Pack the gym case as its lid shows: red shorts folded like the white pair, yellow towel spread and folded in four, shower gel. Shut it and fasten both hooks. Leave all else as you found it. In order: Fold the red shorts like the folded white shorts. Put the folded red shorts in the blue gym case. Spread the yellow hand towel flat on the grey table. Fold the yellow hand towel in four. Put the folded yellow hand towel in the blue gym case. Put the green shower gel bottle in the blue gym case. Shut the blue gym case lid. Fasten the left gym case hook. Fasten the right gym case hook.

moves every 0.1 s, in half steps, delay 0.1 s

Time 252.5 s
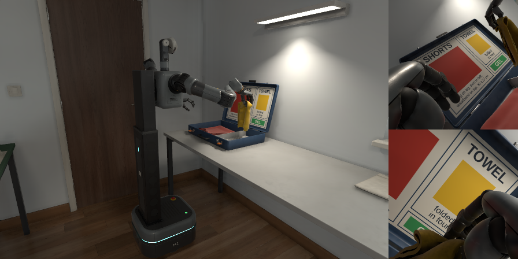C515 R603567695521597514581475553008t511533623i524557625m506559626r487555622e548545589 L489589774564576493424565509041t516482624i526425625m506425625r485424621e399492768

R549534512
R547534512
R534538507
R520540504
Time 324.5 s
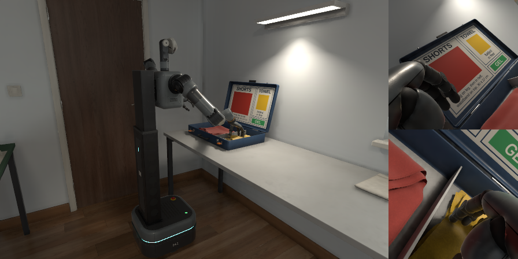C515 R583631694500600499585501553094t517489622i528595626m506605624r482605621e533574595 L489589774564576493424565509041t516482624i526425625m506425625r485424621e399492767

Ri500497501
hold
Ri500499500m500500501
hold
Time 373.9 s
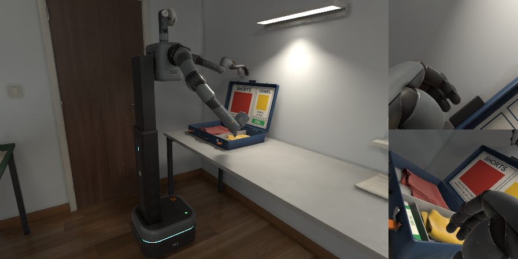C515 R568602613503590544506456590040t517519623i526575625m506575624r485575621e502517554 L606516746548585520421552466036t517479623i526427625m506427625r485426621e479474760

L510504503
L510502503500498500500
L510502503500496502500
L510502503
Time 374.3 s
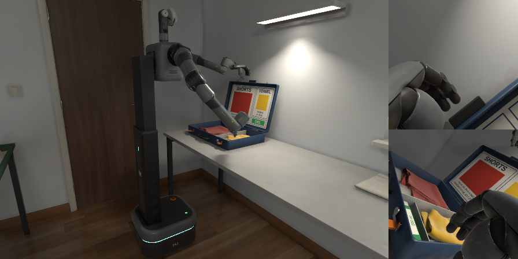C515 R568602613503590544506456590040t517519623i526575625m506575624r485575621e502517554 L608517747547586521422551465038t517480623i526426625m506426625r485425621e481475758

L510502505500498500500
L510502505500498500500
L510502505500496500500t500502500i500498500m500498500r500499500e511498489
L510502503e509496489
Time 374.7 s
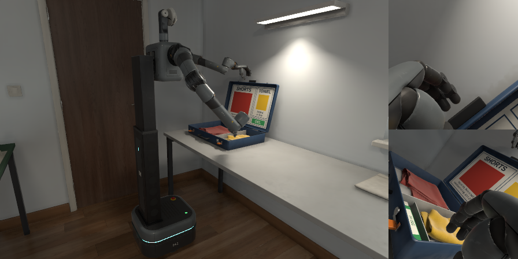C515 R568602613503590544506456590040t517519623i526575625m506575624r485575621e502517554 L610518748546586522422551463038t517480623i526426625m506426625r485425621e483476756

L512502503500498502500i500499500
L510504505500498502500
L510502505500498500500
L510502505500496500500
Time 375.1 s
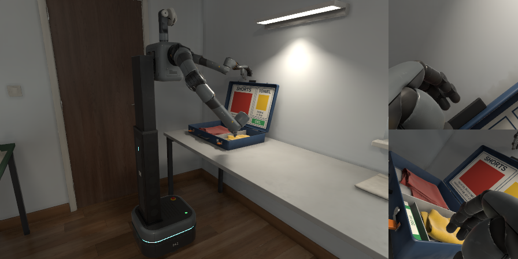C515 R568602613503590544506456590040t517519623i526575625m506575624r485575621e502516554 L612518748545586522422550462041t517482623i526424625m506424625r485425621e485476754

L510502505
L510502505500498500500
L510504503500498502500
L510502503t500502500i500499500m500499500r500498500
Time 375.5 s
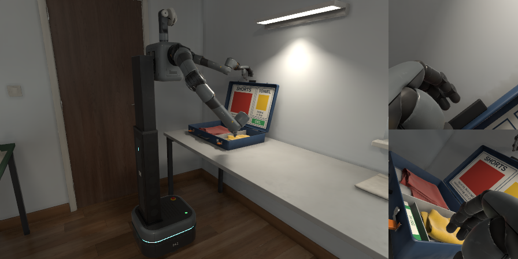C515 R568602613503590544506456590040t517519623i526575625m506575624r485575621e502517554 L615519749544587523423550460041t517482623i526424625m506424625r485425621e487477751

L510502503500498500500
L510502505500496500500
L510502505i500499500
L510502503500498500500
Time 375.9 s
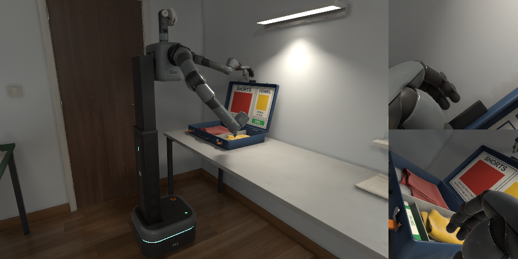C515 R568602613503590544506456590040t517519623i526575625m506575624r485575621e502517554 L617519750543587524423549459044t517484623i526424625m506423625r485423621e489478748

L510504505498496500500
L510504505
L510502505500498502500
L510502503
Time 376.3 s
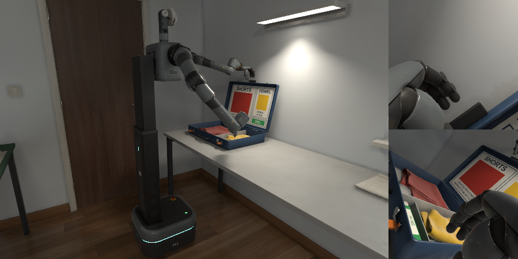C515 R568602613503590544506456590040t517519623i526575625m506575624r485575621e502517554 L619520751542587524424549457044t517484623i526423625m506423625r485423621e491479745

L506504500500498500500
L500510500
L498512502
L500510502
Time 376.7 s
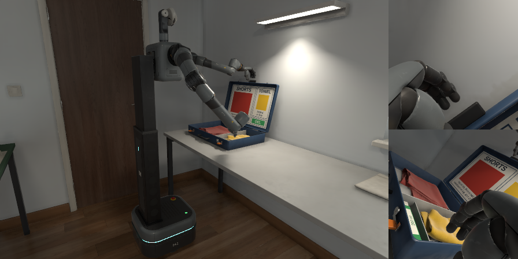C515 R568602613503590544506456590040t517519623i526575625m506575624r485575621e502517554 L620522751541588525424548456044t517484623i526423625m506423625r485423621e492480742

L500510502
L500512500
L500512500
L500512500
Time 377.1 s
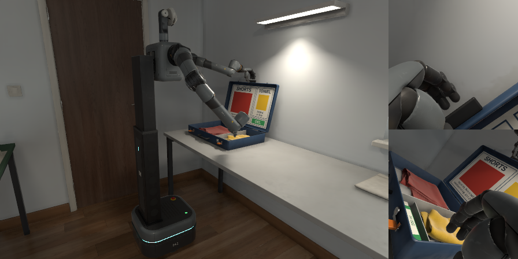C515 R568602613503590544506456590040t517519623i526575625m506575624r485575621e502517554 L620524752542588525424548456044t517484623i526423625m506423625r485423621e492482741

L500510500
L500510500
L500510500
L500512500
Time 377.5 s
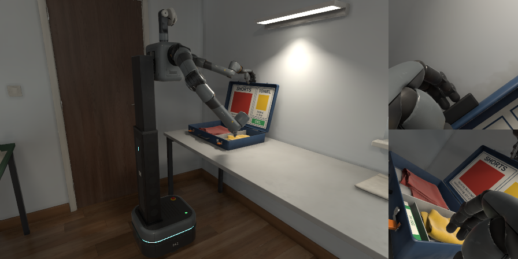C515 R568602613503590544506456590040t517519623i526575625m506575624r485575621e502516554 L620526751542587525424549456045t517484623i526423625m506423625r485423621e492483741

L500516502
L500500502
L502498502i500502500m500502500
hold
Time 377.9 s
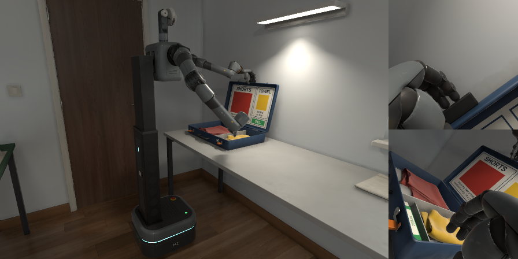C515 R568602613503590544506456590040t517519623i526575625m506575624r485575621e502517554 L620526751542587525424549456045t517484623i526422625m506422625r485423621e492484741

hold
hold
hold
hold
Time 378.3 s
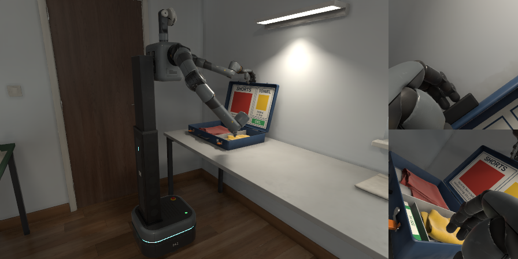C515 R568602613503590544506456590040t517519623i526575625m506575624r485575621e502517554 L620526752542587525424549456045t517484623i526423625m506423625r485423621e492484741

L504502504
L506502504498500502500
L506502504
L506504504
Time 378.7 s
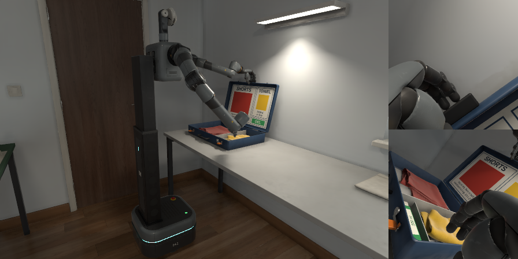C515 R568602613503590544506456590040t517519623i526575625m506575624r485575621e502517554 L621526752541588524424548456044t517484623i526423625m506423625r485423621e493484740

L502508502
L500508500
L498508500
L498510500
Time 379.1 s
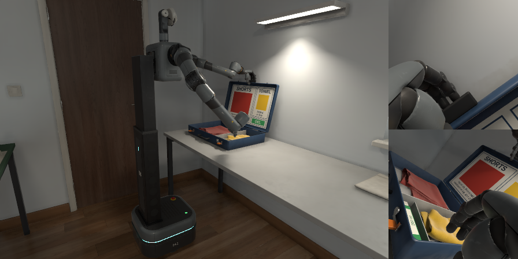C515 R568602613503590544506456590040t517519623i526575625m506575624r485575621e502517554 L622528753541588524424547456044t517484623i526423625m506423625r485422621e493485738

L498510500
L500508498
Li500501499
L498500500
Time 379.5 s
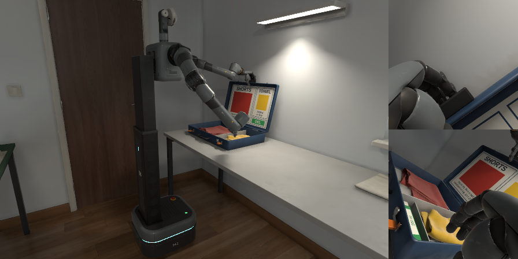C515 R568602613503590544506456590040t517519623i526575625m506575624r485575621e502517554 L622530752541588524424547456044t517484623i526423625m506423625r485422621e493486737

hold
Li500502500
L492496495t500498500i500501500m500501500r500505500
L481492488t501492499i500503500m500503499r501506500
